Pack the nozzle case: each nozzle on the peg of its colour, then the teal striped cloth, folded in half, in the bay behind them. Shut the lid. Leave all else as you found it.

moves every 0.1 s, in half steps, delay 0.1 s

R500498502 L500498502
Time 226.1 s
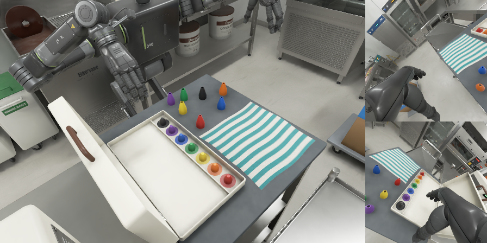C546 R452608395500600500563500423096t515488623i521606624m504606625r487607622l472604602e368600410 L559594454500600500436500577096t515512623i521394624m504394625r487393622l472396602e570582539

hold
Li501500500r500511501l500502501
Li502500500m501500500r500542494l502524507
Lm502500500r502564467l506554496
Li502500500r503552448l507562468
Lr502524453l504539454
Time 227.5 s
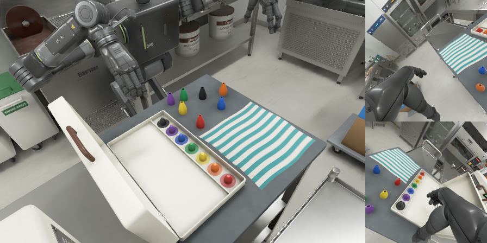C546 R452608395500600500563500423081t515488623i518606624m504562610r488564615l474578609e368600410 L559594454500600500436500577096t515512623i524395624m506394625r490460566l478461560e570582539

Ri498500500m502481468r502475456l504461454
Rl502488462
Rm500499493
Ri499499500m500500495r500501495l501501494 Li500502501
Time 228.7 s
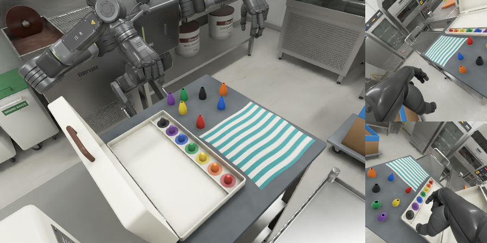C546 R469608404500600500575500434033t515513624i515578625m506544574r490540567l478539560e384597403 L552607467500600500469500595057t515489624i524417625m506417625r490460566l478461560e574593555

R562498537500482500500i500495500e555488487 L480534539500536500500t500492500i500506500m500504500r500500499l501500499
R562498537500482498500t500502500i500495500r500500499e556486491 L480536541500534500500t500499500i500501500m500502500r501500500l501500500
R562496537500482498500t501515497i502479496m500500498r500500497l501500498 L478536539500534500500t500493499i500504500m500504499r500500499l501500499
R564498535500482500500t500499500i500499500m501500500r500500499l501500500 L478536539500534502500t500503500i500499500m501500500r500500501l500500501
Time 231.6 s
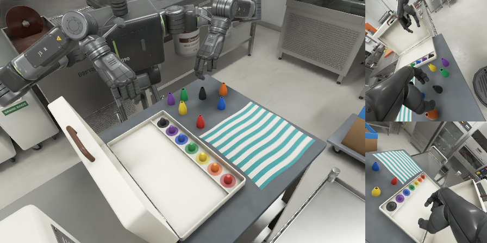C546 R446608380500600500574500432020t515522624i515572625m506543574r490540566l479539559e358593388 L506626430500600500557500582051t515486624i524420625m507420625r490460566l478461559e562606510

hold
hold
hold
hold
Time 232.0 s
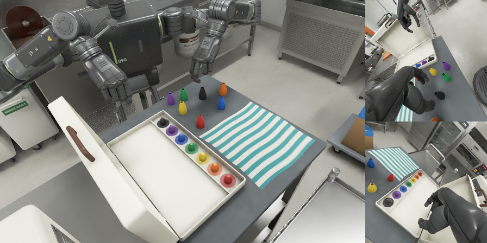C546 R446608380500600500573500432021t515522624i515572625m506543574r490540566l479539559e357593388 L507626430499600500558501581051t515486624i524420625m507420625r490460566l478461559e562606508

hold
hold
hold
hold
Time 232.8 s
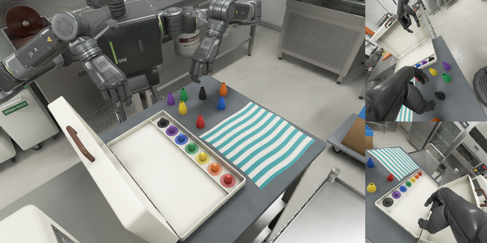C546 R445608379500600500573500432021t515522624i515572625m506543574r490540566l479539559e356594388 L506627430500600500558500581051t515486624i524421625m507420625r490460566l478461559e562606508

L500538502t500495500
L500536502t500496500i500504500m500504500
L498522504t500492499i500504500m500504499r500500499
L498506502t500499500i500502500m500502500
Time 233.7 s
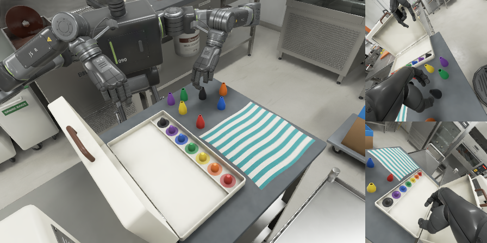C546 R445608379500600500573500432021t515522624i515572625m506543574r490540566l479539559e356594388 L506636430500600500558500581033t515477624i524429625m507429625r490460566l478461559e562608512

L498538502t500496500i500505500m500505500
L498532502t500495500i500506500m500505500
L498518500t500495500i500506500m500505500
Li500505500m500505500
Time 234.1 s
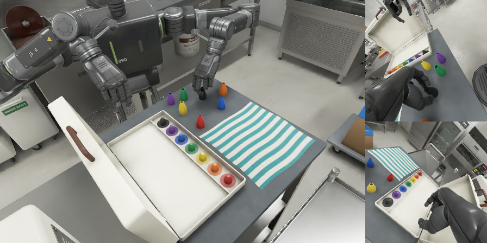C546 R445608379500600500573500432021t515522624i515572625m506543574r490540566l479539559e356594388 L506643430500600500558500581021t515472624i524436626m507436625r490460566l478461559e562610513

Lt500496500i500506500m500505500
Lt500496500i500506500m500505500
Lt499500500i500504500m500505500
L498498502t500496499i499502499m500502499r500500499
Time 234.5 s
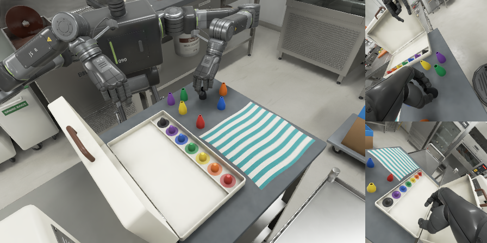C546 R445608379500600500573500432021t515522624i515572625m506543574r490540566l479539559e356594388 L506643430500600500558500581015t515470625i524440626m507440626r490460566l478461559e562610513

Lt501491497i499503498m500503498r500500497l501500498
Lt501487496i499503498
Lt501491497r500500497l501499497
Lt500493498r500500497
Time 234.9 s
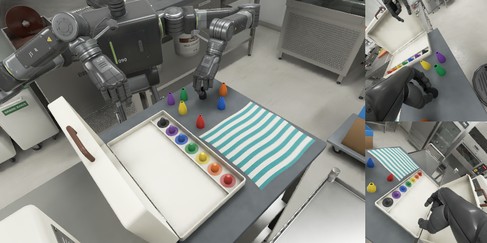C546 R445608379500600500573500432021t515522624i515572625m506543574r490540566l479539559e356594388 L506643430500600500558500581014t516468624i524440625m507439626r490460564l479461557e562610513

L498494502m499505498r500500497l501500498
L498478502r500500497l500500498
L498456500
L494432498500498498500m500504498r500500497l500500498
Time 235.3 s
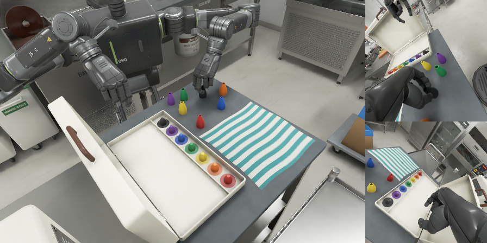C546 R445608379500600500573500432021t515522624i515572625m506543574r490540566l479539559e356594388 L506639430500600500558500581014t515468624i524440625m506440626r490460560l479460554e562609512

L486416491
L463426472502494500500r500499498l500499498e499472426
L440448449502492500500
L425472433500490500500t500492498r500499499
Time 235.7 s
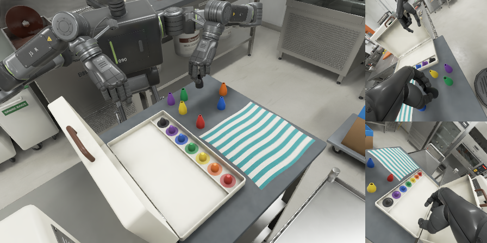C546 R445608379500600500573500432021t515522624i515572625m506543574r490540566l479539559e356594388 L500624424500600500555500584013t515468624i524440625m506440625r490460558l479459552e561604498

L419490428500488500500r499499499l500499499
L417498426500488500500m500505498
L419498428498490498500t500491498i499505499r500499499l500499499
L421498431498490498500t500490497m500506497r500499499e451480400
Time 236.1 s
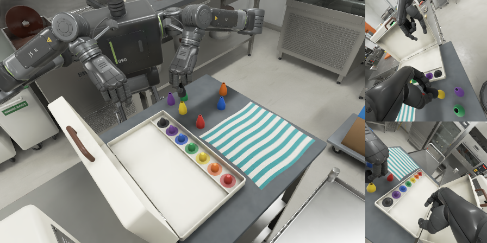C546 R445608379500600500573500432021t515522624i515572625m506543574r490540566l479539559e356594388 L483623408500600501548499588013t515468624i524440625m506440625r490459557l478458551e554601473

L425498435498490500500e450478414
L440498449498492500500r500499499
L456498462498494500500i499505498r500499499
L477498481
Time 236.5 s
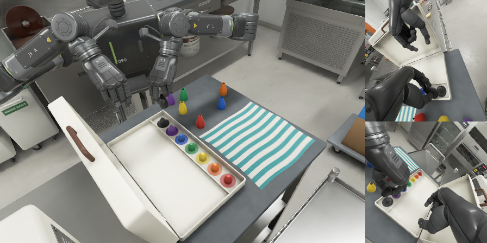C546 R445608379500600500573500432021t515522624i515572625m506543574r490540566l479539559e356594388 L469623396501600501543499590013t515468624i524441625m506440625r490457556l478458551e544597458

hold
hold
hold
hold
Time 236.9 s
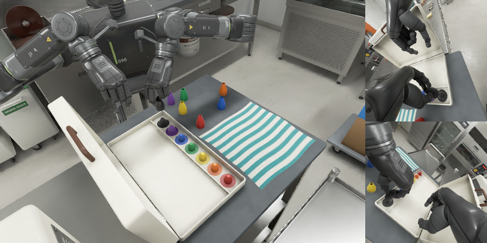C546 R445608379500600500573500432021t515522624i515572625m506543574r490540566l479539559e356594388 L469623396500600500542500591013t515468624i524441625m506440625r490457556l478458551e544597457

hold
L500520502494500500500
L502542502490500502500
L502554504490500502500
L502554504
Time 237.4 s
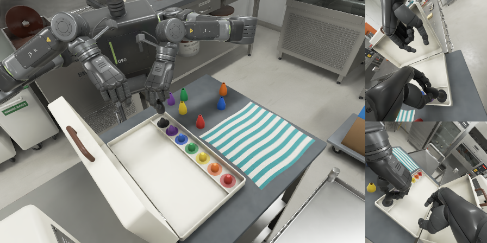C546 R445608379500600500573500432021t515522624i515572625m506543574r490540566l479539559e356594388 L469629395499600496542504591013t515468624i524441625m506440625r490457556l478458551e546602459

L500550502
L500542502
L500530502498500500500
L498520502
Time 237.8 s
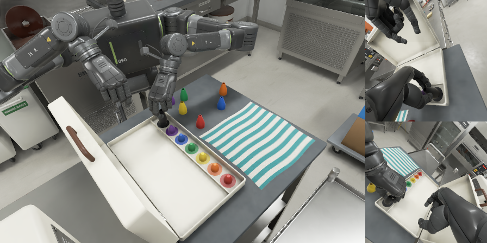C546 R445608379500600500573500432021t515522624i515572625m506543574r490540566l479539559e356594388 L469639396499600495542505590012t515468624i524441625m506440625r490457556l478458551e547608460

L498508502
hold
L500500502
hold
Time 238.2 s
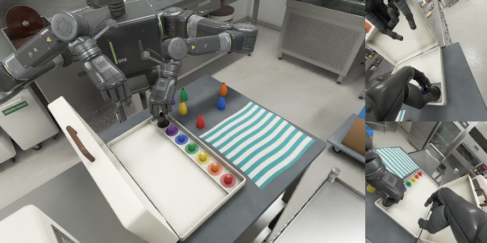C546 R445608379500600500573500432021t515522624i515572625m506543574r490540566l479539559e356594388 L469641395499600494542506590012t515468624i524441625m506440625r490457556l478458551e547609460

Lt501493498i499503499m500504498
L500498502t500498500i500501500m500501500
L500494502t500501500i500499500m500499500
L500482502t500501500i500499500e500484500
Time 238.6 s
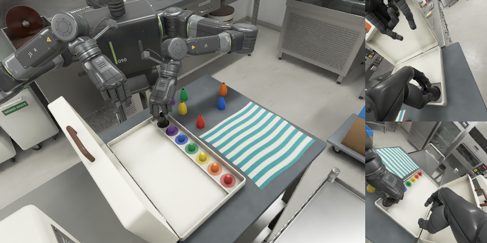C546 R445608379500600500573500432021t515522624i515572625m506543574r490540566l479539559e356594388 L469641396499600494542506590015t515469624i524440625m506439625r490457556l478458551e547609460

L500468504t500502500i500498500m500498500
L503446514502506500500t500502500i500497500m500497500
L505430530502512500500t500506500i500493500m500493500r500501501l500501501
L513444563504522500500t500510500i500489500m500489500r500503503l500500503
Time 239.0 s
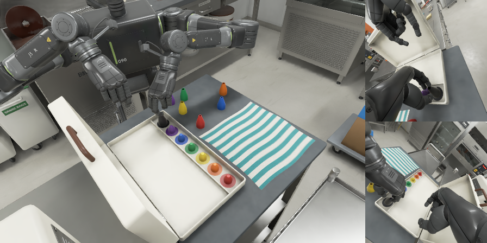C546 R445608379500600500573500432021t515522624i515572625m506543574r490540566l479539559e356594388 L469631398499600495546505589020t515471624i524436625m506436625r490458556l478458551e548603461

L520474595506530498500t500508500r500502506l500501504
L525496609506534498500r500501504l501503504
L523508605506534498500i500498500r500500503l501502505
L515528577506526500500r500499504l500500503
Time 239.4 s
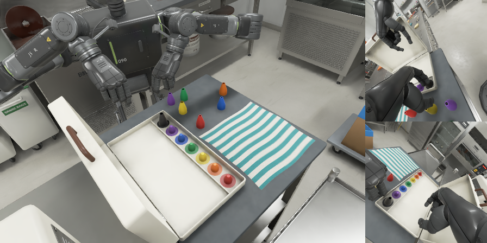C546 R445608379500600500573500432021t515522624i515572625m506543574r490540566l479539559e356594388 L474629419500600498565501576037t515479624i524427625m506427625r490460561l479461556e555604475

L506542544506518500500l500500503e518520539
L501532518r500499503
L498512506r500500502
L498500502500500500500
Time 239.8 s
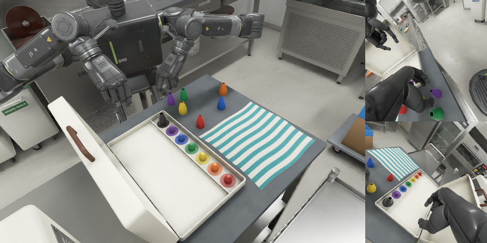C546 R445608379500600500573500432021t515522624i515572625m506543574r490540566l479539559e356594388 L475635424500600501571500571038t515480624i524427625m506427625r490459565l478461559e557606480

Lr500501501
L500500502t500498500i500503500m500502500
L500516502t500496500i500505500m500504500
L498532502i500505500
L498536502t500496500i500505500m500504500
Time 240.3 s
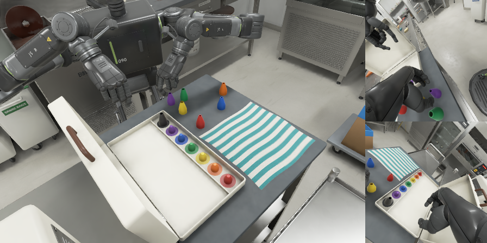C546 R445608379500600500573500432021t515522624i515572625m506543574r490540566l479539559e356594388 L475638424500600500571500571031t515476624i524431625m506430625r490460566l478461559e558608481

L498532502t500497500i500505500m500504500
L498518502t500497500i500505500m500504500
Lt500497500i500505500m500504500
Lt500497500i500505500m500504500
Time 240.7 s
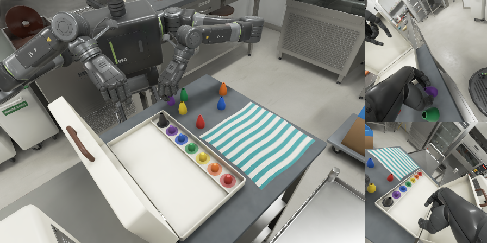C546 R445608379500600500573500432021t515522624i515572625m506543574r490540566l479539559e356594388 L475643424500600500571500571023t515474624i524436625m506434625r490460566l478461559e558611481

Lt500497500i500505500m500504500
Lt500496500i500506500m500504500
Lt500496500i500506500m500504500
Lt500496500i500506499m500504500
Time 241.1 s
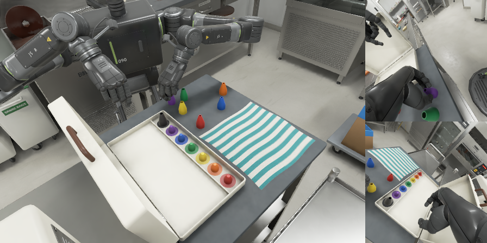C546 R445608379500600500573500432021t515522624i515572625m506543574r490540566l479539559e356594388 L475643424500600500571500571014t515470624i524443626m506439625r490460566l478461559e558611481

Lt500501500i500501499m500502500
Lt500496499i499503499m500501499
Lt501491497i498504498m500502498r500500497l501500498
L500496502t501487496i498505498m500504498
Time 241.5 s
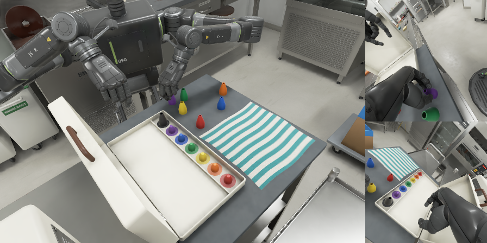C546 R445608379500600500573500432021t515522624i515572625m506543574r490540566l479539559e356594388 L475643424500600500571500571013t515470624i524445625m506440625r490460566l478461559e558611481

L500480502i499505498r500500497l501499497
L498458500i499506498r500500497
L498430496500496500500t501490498m500505498r500500497l501500498
L499416488500490500500r500500497l500500498
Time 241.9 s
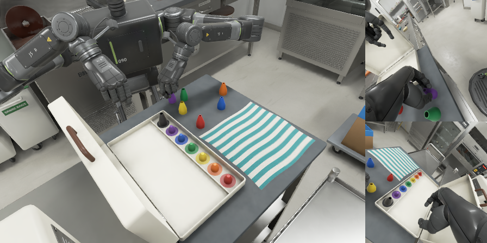C546 R445608379500600500573500432021t515522624i515572625m506543574r490540566l479539559e356594388 L475637424500600500570500571010t515468623i524445625m506440625r490460562l479460556e557607480

L502426456500480498500r500500497l500500498
L503450424500474498500
L504474402500470500500t502490497i499505499r500499497l500499498e471474443
L505492396498468500500
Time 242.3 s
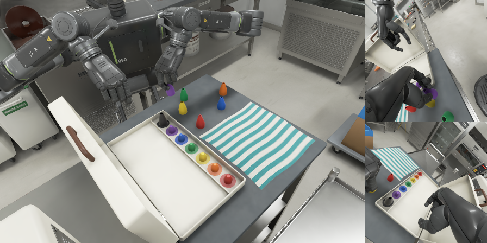C546 R445608379500600500573500432021t515522624i515572625m506543574r490540566l479539559e356594388 L476624413500600501559499581010t515468624i524446625m506440625r491460559l479460554e552600470

L505498396498470500500t502489497m499507498l500499498
L506500404498472498500i499505498r499499499
L504498422498476498500
L503498444498482498500t500490497m500508497r499499499l500499499
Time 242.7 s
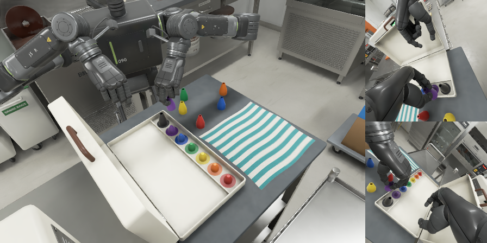C546 R445608379500600500573500432021t515522624i515572625m506543574r490540566l479539559e356594388 L477624391500600501541499591008t516467624i524447625m506440626r490459557l478459552e545598459

L503498470498490500500
hold
hold
hold
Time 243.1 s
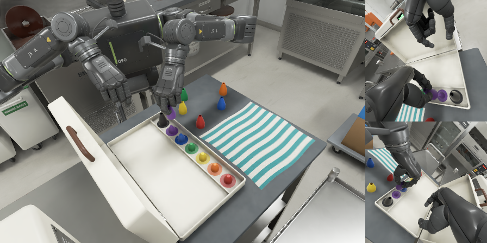C546 R445608379500600500573500432021t515522624i515572625m506543574r490540566l479539559e356594388 L477623385500600501535499594008t516467624i524448625m506440626r490458556l478458551e544598457

L498520502496500506500
L496542500495500512500
L498554500495500512500e517538517
L500554500496500508500
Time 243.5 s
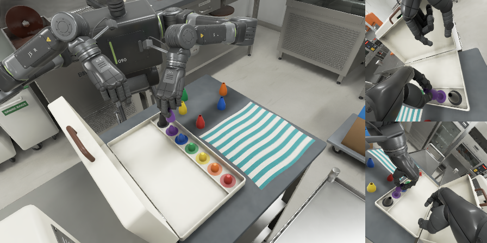C546 R445608379500600500573500432021t515522624i515572625m506543574r490540566l479539559e356594388 L476631385494600498535504594008t516467624i524448625m506440626r490458556l478458551e546603459

L500548502t499489497i499502500m500508496r500499500
L500542504500500502500
L500530502
L500520502
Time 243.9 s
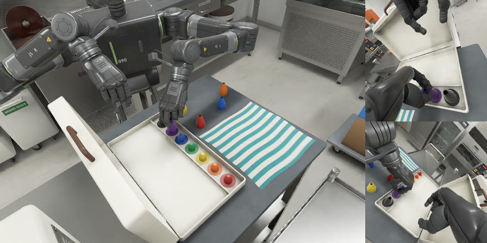C546 R445608379500600500573500432021t515522624i515572625m506543574r490540566l479539559e356594388 L477640385492600497535505594008t515467624i524447626m506440626r490457556l478458551e547609461

hold
hold
hold
L500500500t500492497m500506497
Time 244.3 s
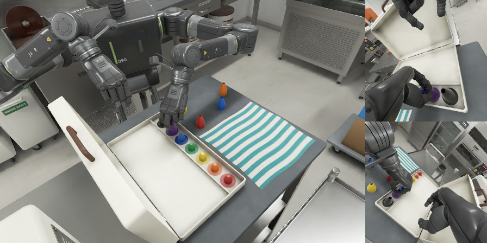C546 R445608379500600500573500432021t515522624i515572625m506543574r490540566l479539559e356594388 L476641385492600497535506594008t515467624i524448625m506440625r490457556l478458551e547609461

L500496500t500497499i500501500m500502499
L500484502t500501500i500499500m500499500
L502470504t500501500i500498500m500498500
L510446510t500502500i500497500m500498500
L525430519t500503500i500497500m500498500
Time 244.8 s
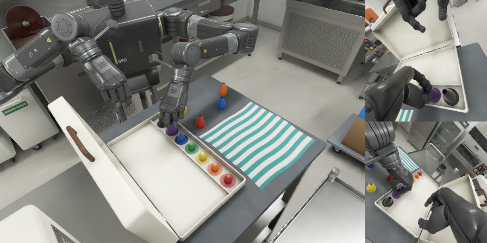C546 R445608379500600500573500432021t515522624i515572625m506543574r490540566l479539559e356594388 L477635386492600497535505594011t515469624i524446625m506438625r490457556l478458551e548607461

L556446536500498498500t500506500i500490500m500494500r500502502l500501501
L582474552502496496500t500511500i500484500m500489500r500502506l501502505e541488574
L597494562504494496500t500510500i500484500m500490500r500500505l500502504e542496586
L597498564504494496500t500506500i500489500r500500503l501502504e538504590
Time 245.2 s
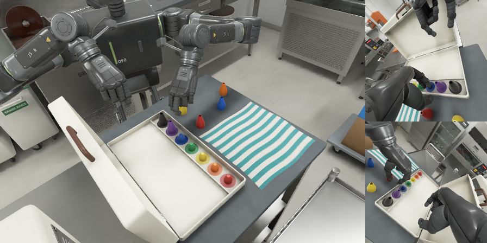C546 R445608379500600500573500432021t515522624i515572625m506543574r490540566l479539559e356594388 L490628393494600497533504594029t515476624i524434625m506430625r490459560l478460554e555603474

L595498562504496494500r500500502l501502503e532506591
L595498562502496494500r500500502l501501503e524504591
L593502560502494494500r500500502e520506595
L587510556504494496500r500500502e514510587
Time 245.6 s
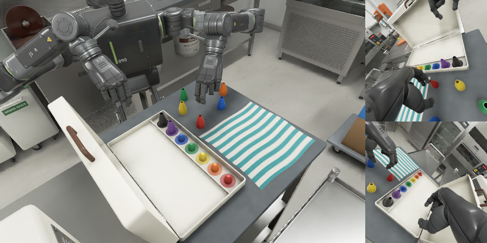C546 R445608379500600500573500432021t515522624i515572625m506543574r490540566l479539559e356594388 L514628408498600499528502596039t515480624i524427625m506427625r490459563l479461558e561605495

L562526541504496496500r500500502l500500501e507510564
L535540522l500500501
L512532509r500500502
Lr500501501
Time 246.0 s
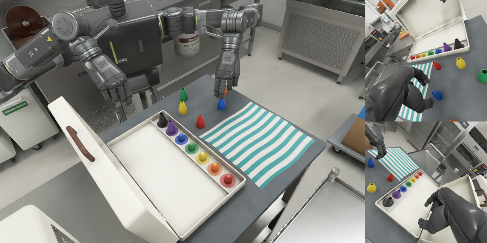C546 R445608379500600500573500432021t515522624i515572625m506543574r490540566l479539559e356594388 L523635414500600501527500596039t515480624i524427625m506427625r490459565l479461559e562607505

hold
hold
hold
hold
L496516500t500495500i500505500m500505500
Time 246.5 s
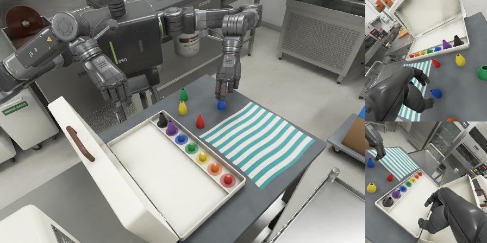C546 R445608379500600500573500432021t515522624i515572625m506543574r490540566l479539559e356594388 L523635413500600500527500596039t515480624i524427625m506427625r490460566l479461559e562607505

L494532500
L496536502i500505500m500505500
L498528502t500496500i500505500m500505500
L498516502i500505500m500505500
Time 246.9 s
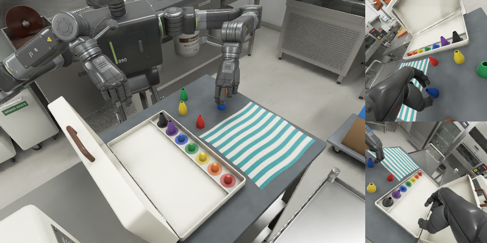C546 R445608379500600500573500432021t515522624i515572625m506543574r490540566l479539559e356594388 L523642414500600501527499596028t515475624i524432625m506432625r490460566l479461559e562609506

Lt500496500i500505500m500505500
Lt500496500i500505500m500505500
Lt500496500i500505500m500505500
Lt500496500i500506500m500506500
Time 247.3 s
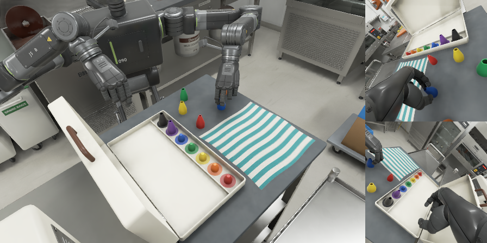C546 R445608379500600500573500432021t515522624i515572625m506543574r490540566l479539559e356594388 L523643414500600501527500596016t515470624i524440626m506439626r490460566l479461559e562609506

Lt500496500i500506500m500506500
Lt500501500i500506500m500501500
Lt500498500i500502500m500502499
Lt501493498i499502499m500504498r500500499l500499500
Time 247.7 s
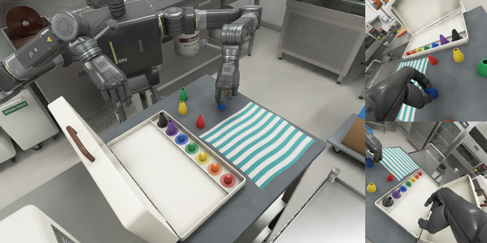C546 R445608379500600500573500432021t515522624i515572625m506543574r490540566l479539559e356594388 L523643414500600500527500596014t515471625i524444626m507441626r490460566l479461559e562609506

Lt501487497i499503498m499506497r500500497l501499498
L498496500t501490497i499503498m499505498
L498478500t501490498i499504499m499506498r500500497l501499497
L496454500i499504499r500500497
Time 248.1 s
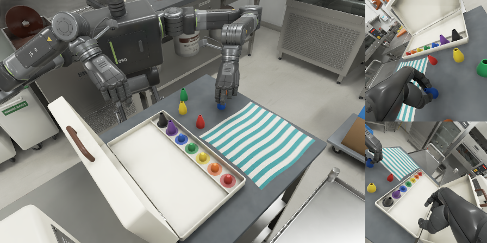C546 R445608379500600500573500432021t515522624i515572625m506543574r490540566l479539559e356594388 L523640413500600501527499596010t515468624i524443626m506442626r490460563l479460556e562609506

L494428496i499505498l500500498
L485414489r500500497l500500498
L462426466500502500500e493474432
L439452441500504500500t500490497r500499497l500499498e486472409
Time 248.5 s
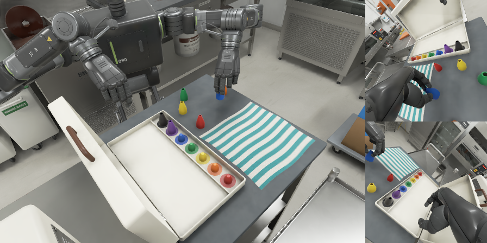C546 R445608380500600500573500432021t515522624i515572625m506543574r490540566l479539559e356594388 L519626410500600500527500596010t515468625i524444625m506443626r490460560l479460554e561605498

L422476423500506500500i499505499l500499498
L418490420r500499498l500499498
L418498420498504498500t501489497i499506498m500506497r500499498l500499498
L420498421498506498500t501488497
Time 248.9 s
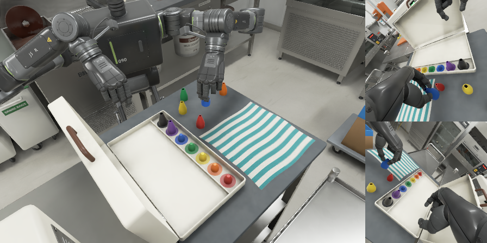C546 R445608379500600500573500432021t515522624i515572625m506543574r490540566l479539559e356594388 L503624393500600501530499595010t514468624i524444626m506443626r490459557l478459552e555601475

L420496423498506500500r499499499
L427498429498504500500r499499499e450486420
L441498441t502488496r499498499
L456496458498502500500
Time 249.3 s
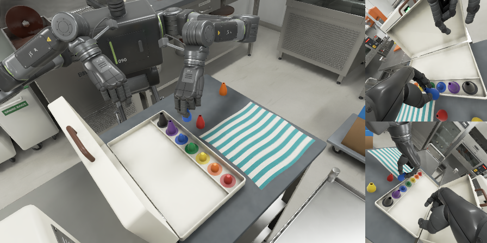C546 R445608379500600500573500432021t515522624i515572625m506543574r490540566l479539559e356593388 L487624377500600501534499594010t514468624i524444625m506442626r490457556l478458551e545599458

L477498479498502500500
hold
hold
hold
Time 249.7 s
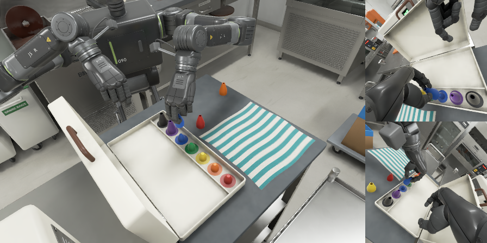C546 R445608379500600500573500432021t515522624i515572625m506543574r490540566l479539559e356593388 L485624375500600500534500594010t514468624i524444625m506442626r489457556l478458551e542599455

hold
hold
L500520502490500502500
L500540502482500505500
L502554504484500505500
